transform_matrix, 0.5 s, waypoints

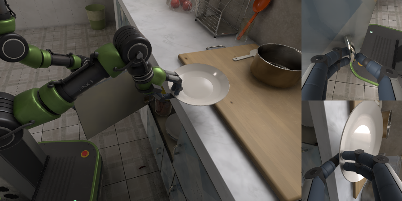R 613 -12 518, 79 28 -55, 51 19 84, 0, tips 0 -23 149, 12 -8 133, -12 -9 132. L 192 201 202, 26 -66 -70, -95 -30 -8, 7, tips 0 15 145, 12 -8 146, -12 -10 145. Camera 488 -463 924, 6 70 -71, 100 -5 3
right matrix: -0.338 0.514 0.788 0.613 0.941 0.187 0.281 -0.012 -0.003 0.837 -0.547 0.518; gripper: 0.000; thumb: 0.000 -0.023 0.149; index: 0.012 -0.008 0.133; middle: -0.012 -0.009 0.132
left matrix: 0.155 -0.952 0.265 0.192 -0.690 -0.296 -0.661 0.201 0.707 -0.080 -0.702 0.202; gripper: 0.007; thumb: 0.000 0.015 0.145; index: 0.012 -0.008 0.146; middle: -0.012 -0.010 0.145

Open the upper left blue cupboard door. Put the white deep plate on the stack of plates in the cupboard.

right matrix: -0.405 0.534 0.742 0.527 0.914 0.252 0.318 0.000 -0.017 0.807 -0.590 0.515; thumb: 0.000 -0.008 0.145; index: 0.012 -0.020 0.121; middle: -0.012 -0.021 0.121
left matrix: 0.164 -0.925 0.344 0.185 -0.697 -0.355 -0.623 0.237 0.698 -0.137 -0.703 0.228; gripper: 0.026; thumb: 0.000 0.022 0.146; index: 0.012 -0.022 0.146; middle: -0.012 -0.021 0.147
